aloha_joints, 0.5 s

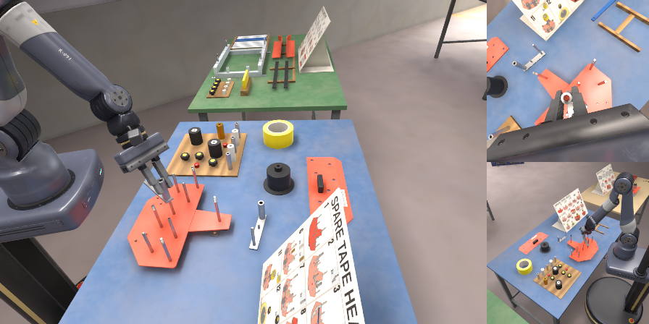R joints 4 24 126 -66 22 104, 395 -100 170, 32 -37 -87, -75 -66 1, 18. Torso joints 576. Base. Camera 553 -651 625, 6 79 -61, 98 -15 -9
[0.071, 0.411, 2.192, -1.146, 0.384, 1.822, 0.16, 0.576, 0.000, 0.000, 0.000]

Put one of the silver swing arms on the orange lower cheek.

[0.071, 0.410, 2.191, -1.138, 0.384, 1.815, 0.00, 0.576, -0.054, -0.062, -0.032]
